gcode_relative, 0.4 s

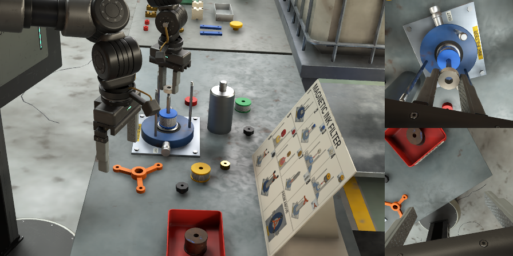R 563 -266 283, 0 0 -100, 0 -100 0, 110. L 455 231 170, 0 0 -100, -99 14 0, 32. Base. Camera 1039 -1116 947, -30 80 -53, 92 38 5

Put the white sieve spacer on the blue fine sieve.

T2 G91 G1 X0.4 Y0.7 Z-51.0 A0.0 B0.0 C0.0 S0.0
